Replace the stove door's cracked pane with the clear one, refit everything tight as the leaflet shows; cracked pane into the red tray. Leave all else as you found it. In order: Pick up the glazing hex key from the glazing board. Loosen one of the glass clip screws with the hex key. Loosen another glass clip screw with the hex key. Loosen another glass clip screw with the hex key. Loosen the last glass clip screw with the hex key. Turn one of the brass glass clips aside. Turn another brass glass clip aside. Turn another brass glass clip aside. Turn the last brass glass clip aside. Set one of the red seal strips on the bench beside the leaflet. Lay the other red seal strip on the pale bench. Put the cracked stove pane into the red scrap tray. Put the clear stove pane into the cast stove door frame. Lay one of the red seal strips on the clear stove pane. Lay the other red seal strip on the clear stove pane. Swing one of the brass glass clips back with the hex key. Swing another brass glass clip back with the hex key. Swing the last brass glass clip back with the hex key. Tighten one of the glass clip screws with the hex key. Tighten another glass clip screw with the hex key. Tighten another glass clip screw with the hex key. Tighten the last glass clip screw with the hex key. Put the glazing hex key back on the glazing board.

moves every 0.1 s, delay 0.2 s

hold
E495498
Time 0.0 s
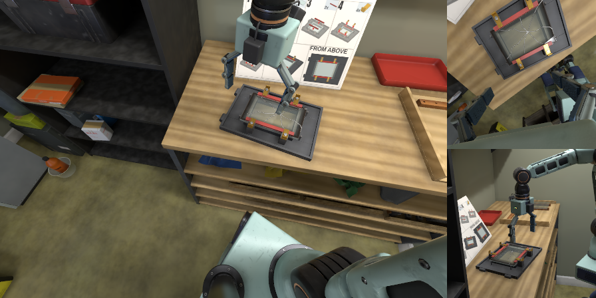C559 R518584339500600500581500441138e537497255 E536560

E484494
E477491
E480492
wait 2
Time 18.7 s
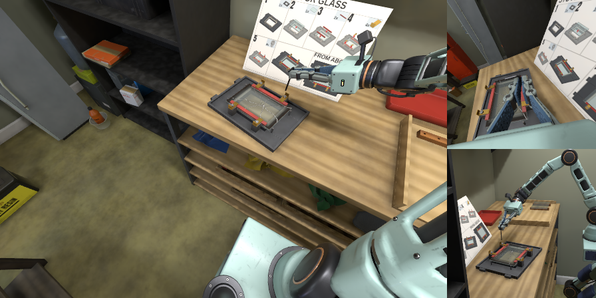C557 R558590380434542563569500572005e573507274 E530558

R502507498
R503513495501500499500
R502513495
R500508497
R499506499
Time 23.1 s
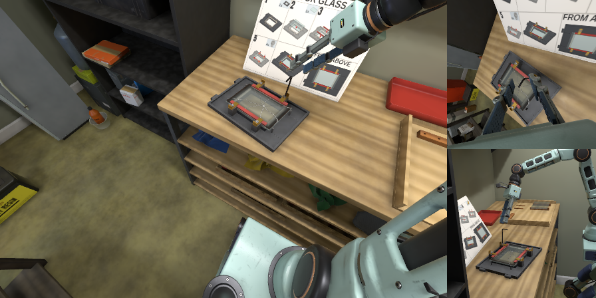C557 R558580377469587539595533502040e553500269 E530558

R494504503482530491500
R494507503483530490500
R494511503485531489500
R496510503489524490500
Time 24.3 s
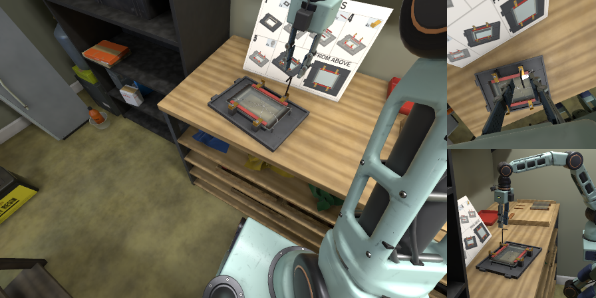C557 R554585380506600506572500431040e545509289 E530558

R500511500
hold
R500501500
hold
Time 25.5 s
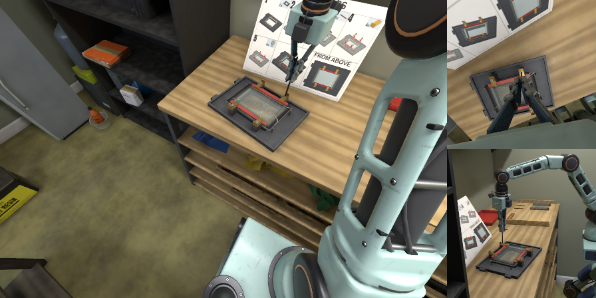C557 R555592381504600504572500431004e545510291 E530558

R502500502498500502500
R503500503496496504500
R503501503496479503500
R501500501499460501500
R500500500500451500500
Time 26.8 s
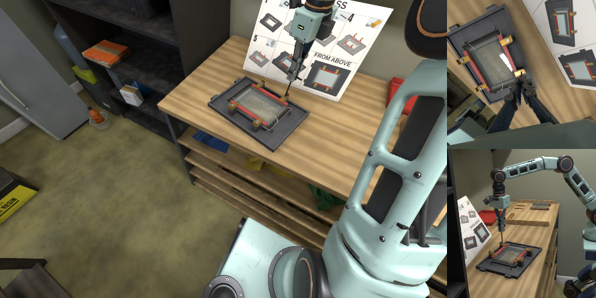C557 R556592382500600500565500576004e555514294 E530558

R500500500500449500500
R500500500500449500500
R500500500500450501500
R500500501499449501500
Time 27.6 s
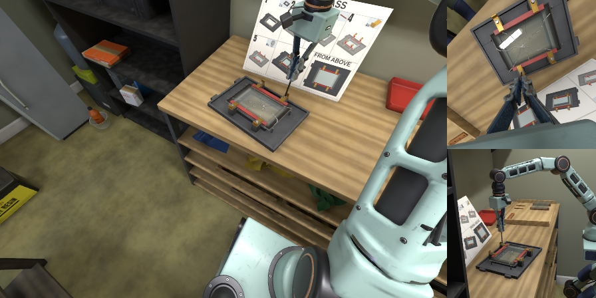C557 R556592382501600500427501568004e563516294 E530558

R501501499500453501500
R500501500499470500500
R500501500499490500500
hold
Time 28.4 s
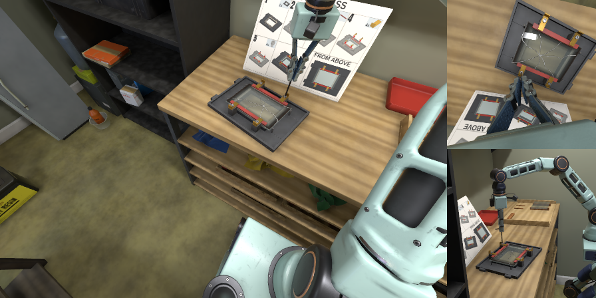C557 R556592382500600500400500510004e567517294 E530558

R500492500500504500500
R500492500500523500500
R499497500500543500500
R499500501500553499500
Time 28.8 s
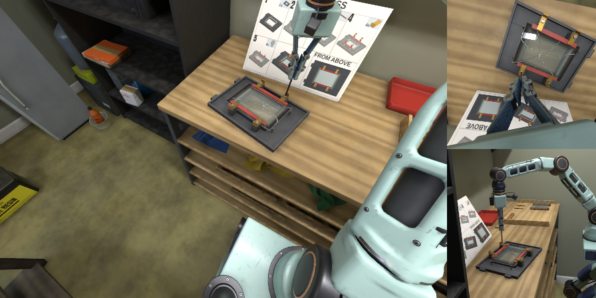C557 R556590382500600500403500524004e565516294 E530558

R499500500500554499500
R501500500500555500500
R501500500500554500500
R500500501500554499500
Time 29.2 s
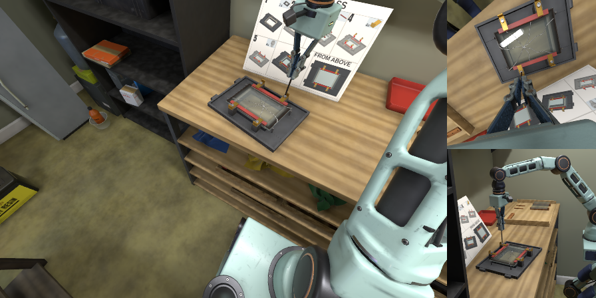C557 R556590382500600500450500587004e561515294 E530558

R499500500500554499500
R500500500500555500500
R501500500500555500500
R500499501500554499500
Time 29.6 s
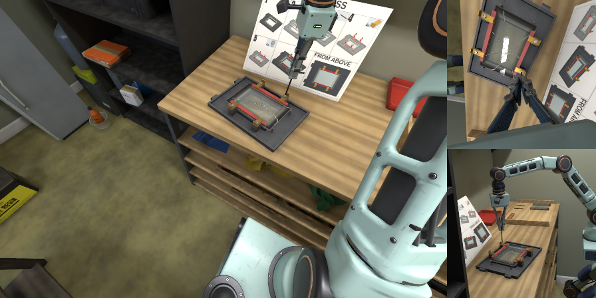C557 R556590382500600500529500596004e557514294 E530558

R499499500500554499500
R500500500500555499500
R501501500500555500500
R500500500500554500500
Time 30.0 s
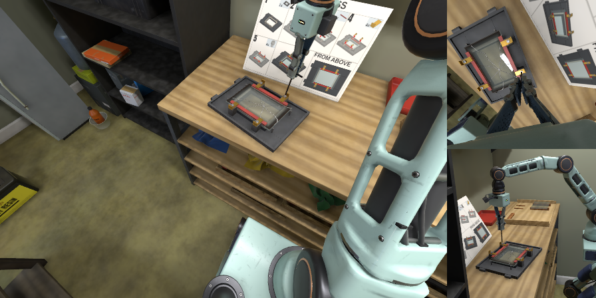C557 R556590382500600500590500544004e553513294 E530558

R500500499500554500500
R500500500500554499500
R500500500500554499500
R500500500500554499500
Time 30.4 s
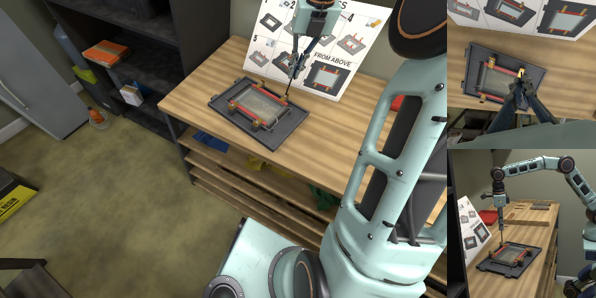C557 R556590382500600500594500465004e549513295 E530558

R500499499501555500500
R500499499501555500500
R500500500500555500500
R500500501500555500500
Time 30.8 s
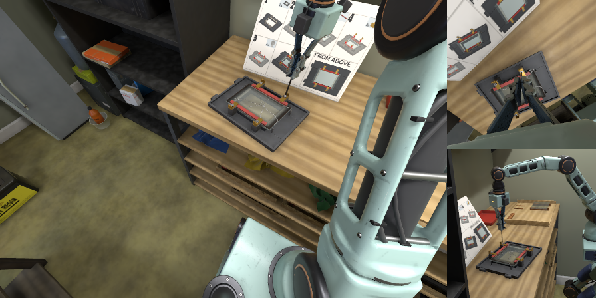C557 R556590382500600500539500408004e545513294 E530558

R500500500500554499500
R500500499500554499500
R500500500500551500500
R500500501500532500500
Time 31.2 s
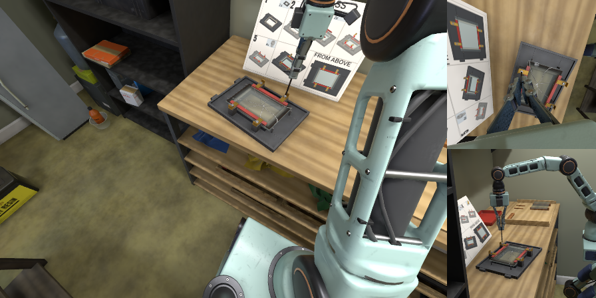C557 R556590382500600500459500409004e542513295 E530558

hold
hold
R501500499500500500500
hold
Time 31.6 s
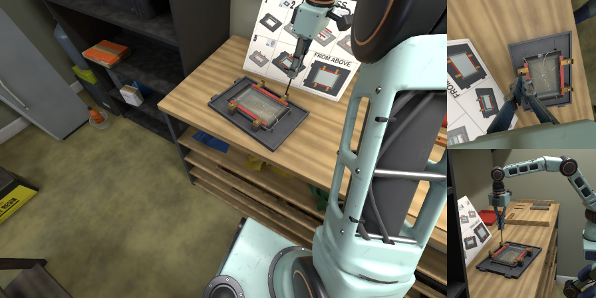C557 R556590382500600500435500424004e540513296 E530558

R500501500
R500503500
R500506500
R500506500500499500500
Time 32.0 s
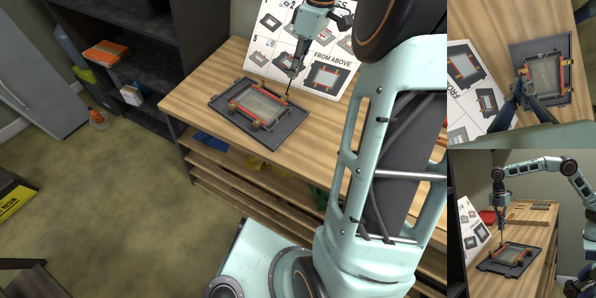C557 R556590382500600500435500424004e540513295 E530558

R500504500500493500500
R500501500500483500500
R500500500500468500500
R500500500500455500500
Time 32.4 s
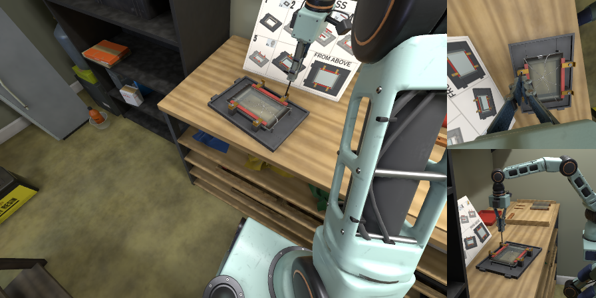C557 R556592382500600500445500416004e541513296 E530558

R501500500500448501500
R501500500500447501500
R500500500500447500500
R500500500500447500500
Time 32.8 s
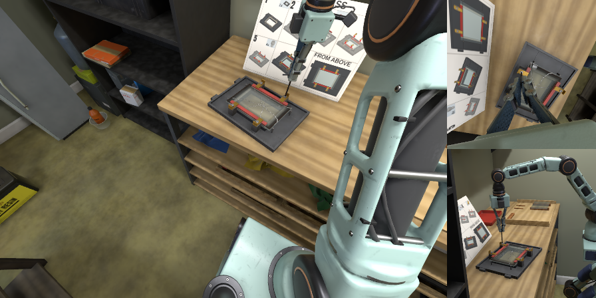C557 R556592382500600500515500401004e545513295 E530558

R500500500500447500500
R501500500500447501500
R500500500500447500500
R500500500500447500500
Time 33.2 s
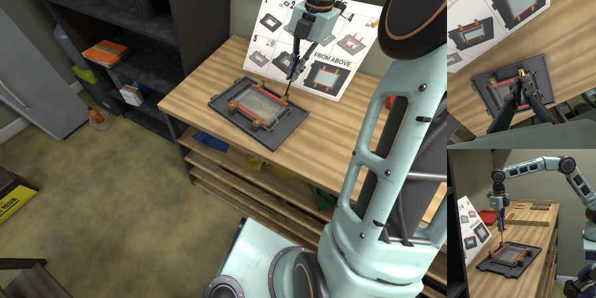C557 R556592382500600500581500442004e548513294 E530558

R500500500500447500500
R500500499500447500500
R500501499500448500500
R500501500499448500500
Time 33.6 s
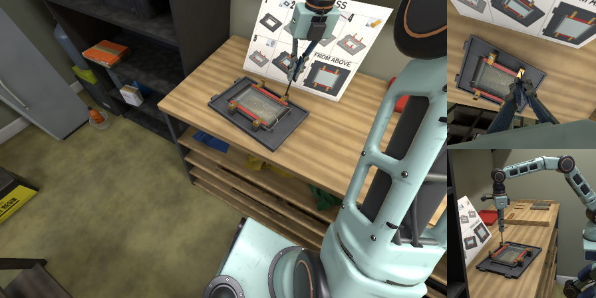C557 R556592382500600500598500518004e552513294 E530558

R500501500499446500500
R500501500499447500500
R501501500499448501500
R501501500499446501500
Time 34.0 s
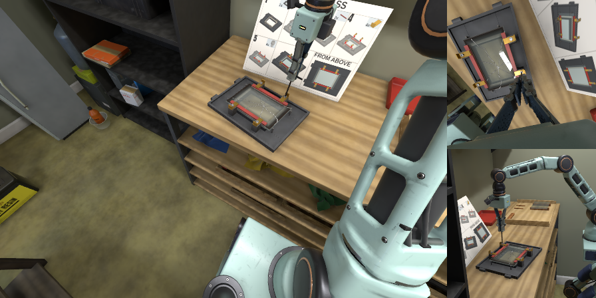C557 R556592382500600500557499582004e556513294 E530558

R500501499500447500500
R500501499500447500500
R500501500499446500500
R501501500499446501500
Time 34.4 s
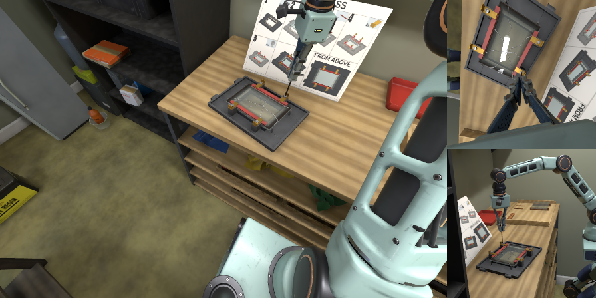C557 R556592382500600501481500598004e560514294 E530558

R501501500499448501500
R500501499500447500500
R500501499500447500500
R500501500499450500500
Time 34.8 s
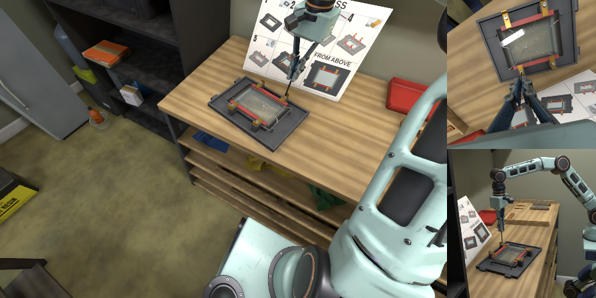C557 R556592382500600500416500555004e564516294 E530558

R501501500499469501500
R500501500499489500500
hold
hold
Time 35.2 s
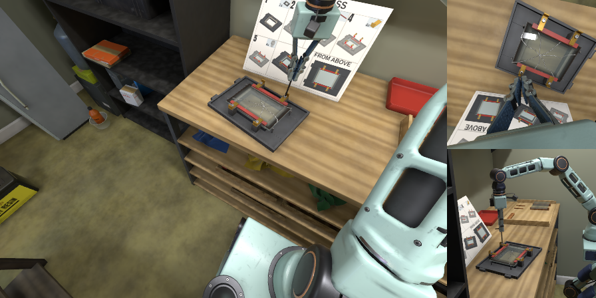C557 R556592382500600500400500510004e567517294 E530558

R500497500
R500493499500504500500
R500493500500523500500
R500496500500543500500
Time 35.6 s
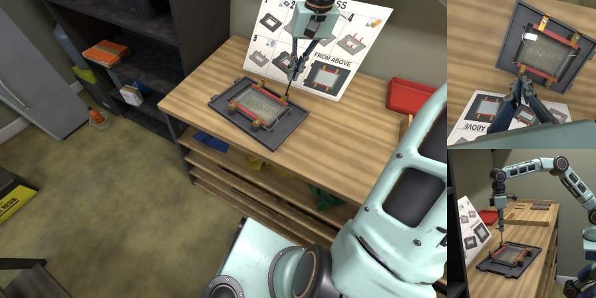C557 R556591381500600500401500512004e566517294 E530558

R500500501500552500500
R499500501500554499500
R500500500500555499500
R500499499501554499500
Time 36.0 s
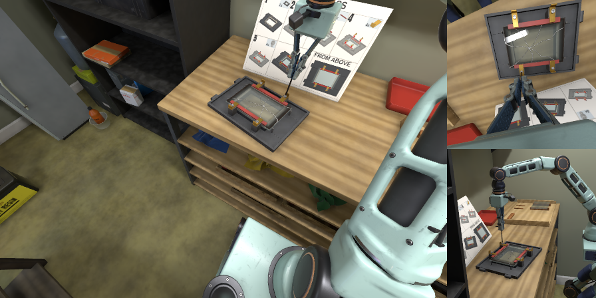C557 R556590382500600499433500574004e562516294 E530558

R500499499501554500500
R500500501500554500500
R500500501500555500500
R499500500500555499500
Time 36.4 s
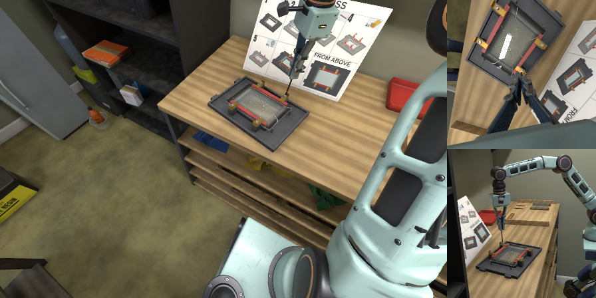C557 R556590382500600500508500600004e558514294 E530558

R500499500500554499500
R501500500500554500500
R501500500500554500500
R500500500500554500500
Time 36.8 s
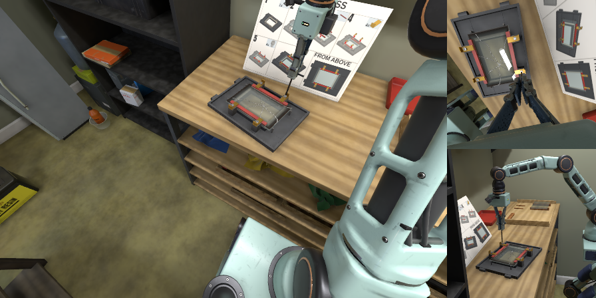C557 R556590382500600500578500562004e554513294 E530558

R500500500500554500500
R500500500500555499500
R499500500500555499500
R500500500500554500500
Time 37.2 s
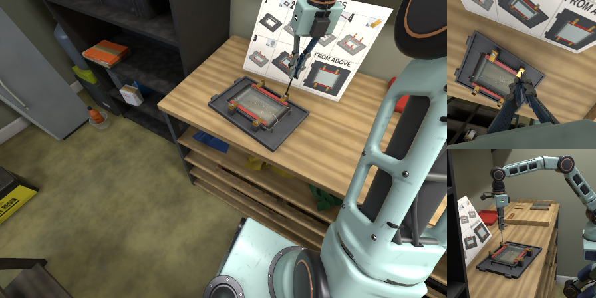C557 R557590382500600500599500486004e550513294 E530558

R501500500500554500500
R501500500500555500500
R499500500500555499500
R499500500500554499500
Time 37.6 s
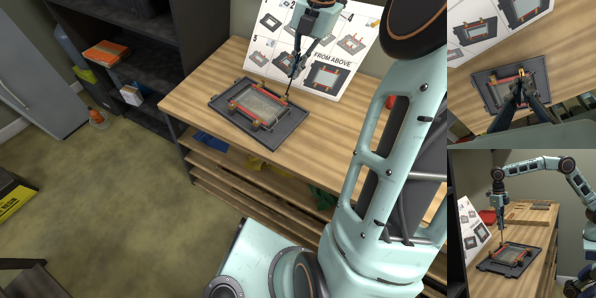C557 R557590382500600500557500418004e547513295 E530558

R499499500500555499500
R501500500500555500500
R501500499501554500500
R500500500500550499500
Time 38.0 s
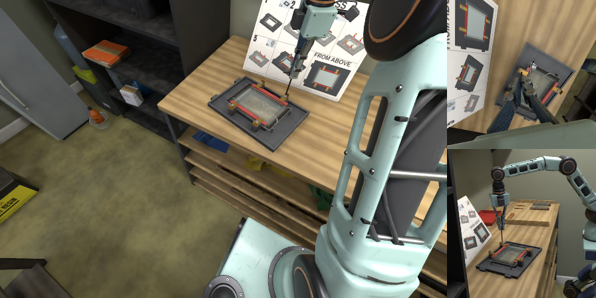C557 R556590382500600500479500402004e543513295 E530558

R499499500500532499500
R500500500500511500500
hold
R500500500
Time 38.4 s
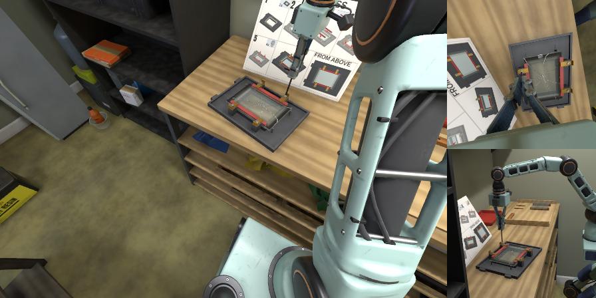C557 R556590382500600500436500423004e541513295 E530558

R499501501500500500500
R500500500
R500500500
R500502500
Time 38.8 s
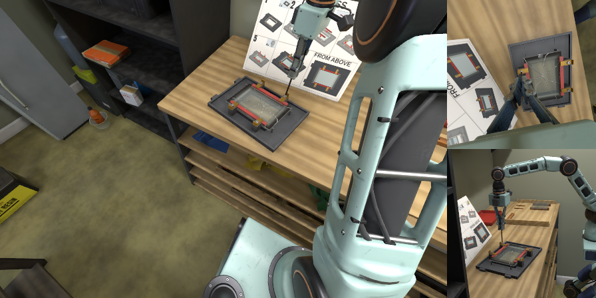C557 R556590382500600500436500423004e541513295 E530558

R500504500
R500506500
R500505500500496500500
R500502500500489500500
R500501500500476500500
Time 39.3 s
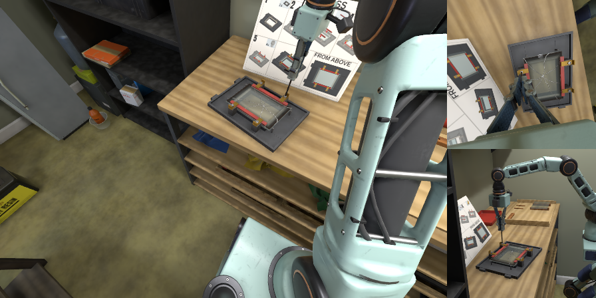C557 R556592382500600500436500423004e541513295 E530558

R500500500500460500500
R500500500500450500500
R501500500500448501500
R501500500500448501500
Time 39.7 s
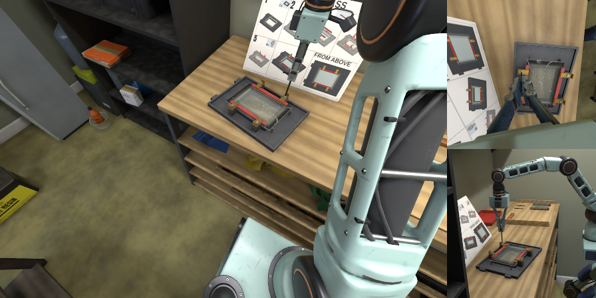C557 R556592382501600500477500403004e543513295 E530558

R500500500500447500500
R500500500500447500500
R500500500500447500500
R500500501499447501500
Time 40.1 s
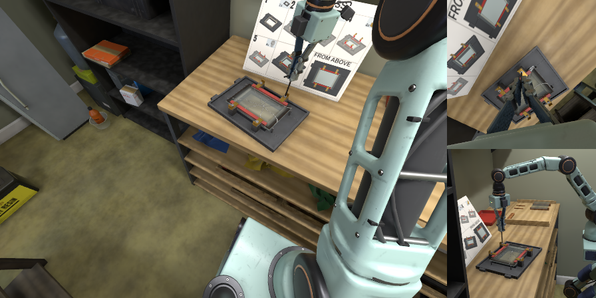C557 R556592382500600500553500415004e547513294 E530558

R500500500500447500500
R500501500500448500500
R500501500500447500500
R500501501499446501500
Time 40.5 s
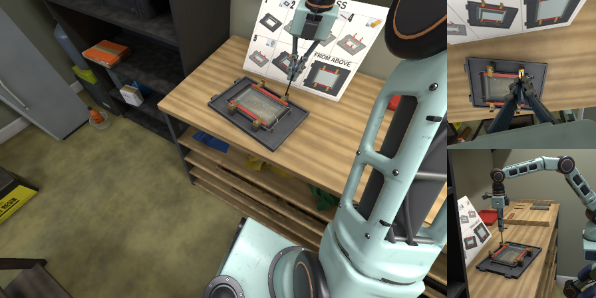C557 R556592382500600500598500478004e551513294 E530558

R500501500500447501500
R500501500500447501500
R499501500500447500500
R500501500500447500500
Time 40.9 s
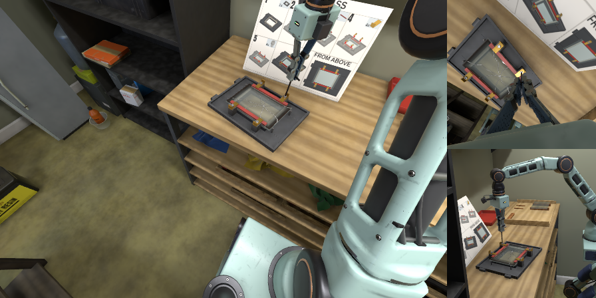C557 R556592382500600500584500555004e555514294 E530558

R500501500500447501500
R500501500500446501500
R500501500500447500500
R500501500500447500500
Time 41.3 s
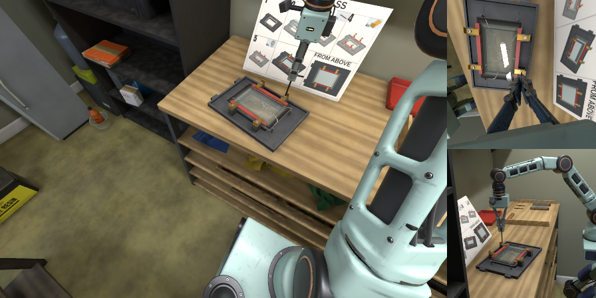C557 R556592382500600500519500598004e558514294 E530558

R501501500500447501500
R500501501499447501500
R500501500500447500500
R500501500500447500500
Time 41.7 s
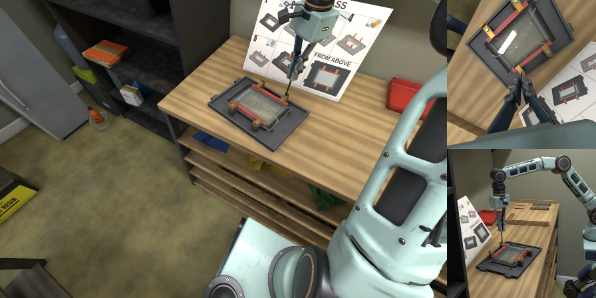C557 R556592382500600500443500582004e563516295 E530558

R501501500500448501500
R501501501499458501500
R500501500500480500500
R500501500500495500500
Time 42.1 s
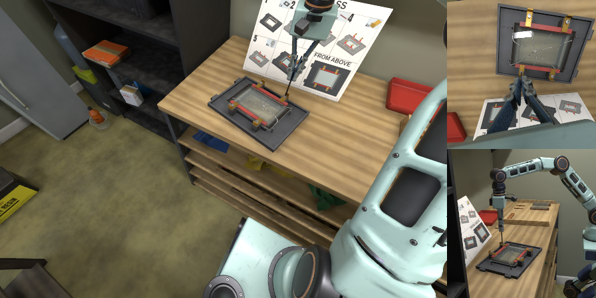C557 R556592382500600500402500519004e567517295 E530558

hold
hold
R500497500
R500493500500504500500
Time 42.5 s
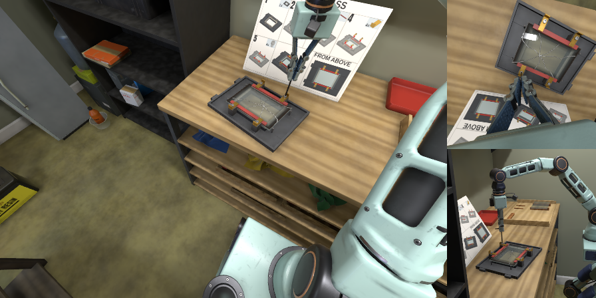C557 R556592382500600500400500509004e567517295 E530558

R500492500500521500500
R499497500500539499500
R499500500500548499500
R499500500501549499500
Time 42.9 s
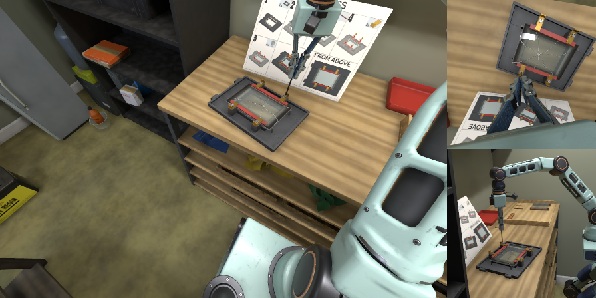C557 R556590382500600500405500530004e565517295 E530558

R500499500501550499500
R500499500500546500500
R500500500500529500500
hold
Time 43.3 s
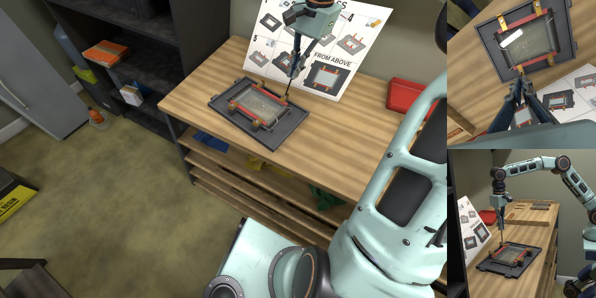C557 R556589382501600500450500586004e561515294 E530558

R500500500
R500500500500500500500
R500500500
hold
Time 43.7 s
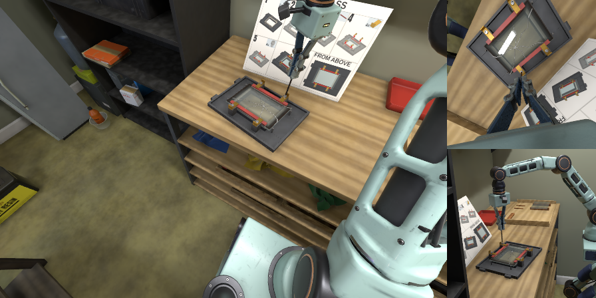C557 R556590382500600500465500594004e560515294 E530558

R500501500
R500503500
R500505500
R500506500500499500500
R500504500500492500500
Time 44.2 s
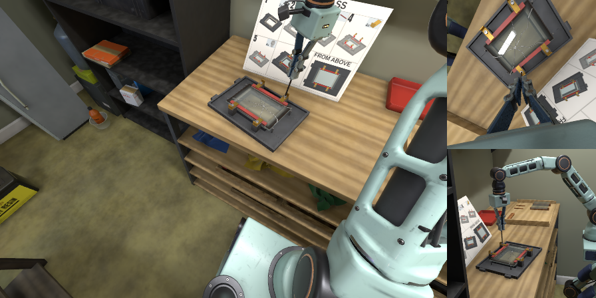C557 R556591382500600500465500594004e560515294 E530558

R500501500500484500500
R500500500500474501500
R500500499500467501500
R500500500500464501500
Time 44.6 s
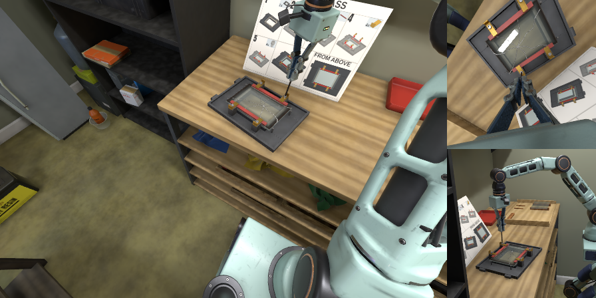C557 R556592382500600500444500583004e562515294 E530558

R499501499500465500500
R499501500499479500500
R500501500499493501500
hold
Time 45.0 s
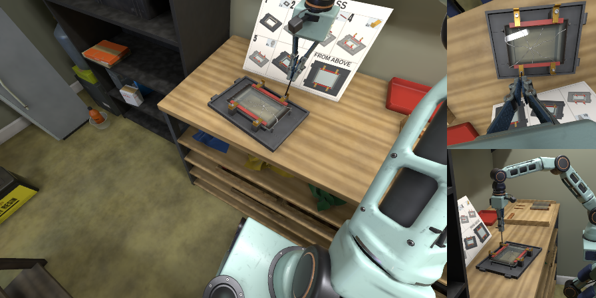C557 R556592382501600500414500550004e564516294 E530558

hold
R500492500500500500500
R499485500500503500500
R497487502500522500500
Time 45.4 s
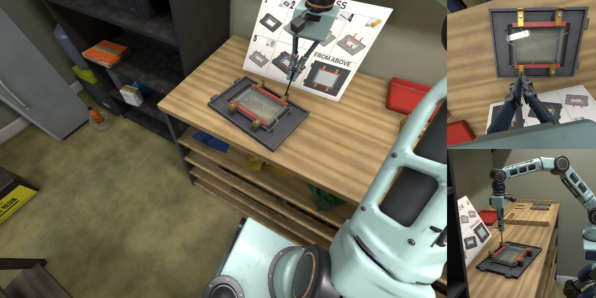C557 R556591382500600500413500549004e564516294 E530558

R495496505500542499500
R493500507500550499500
R493500506500551499500
R494500507500552500500
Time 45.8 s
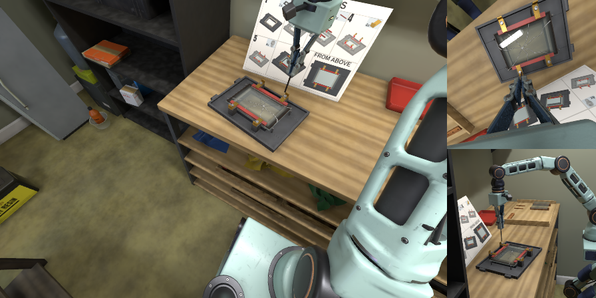C557 R554587383500600500448500586004e560516296 E530558

R495500507500552500500
R493500507500552499500
R493499505501552499500
R493500506501552499500
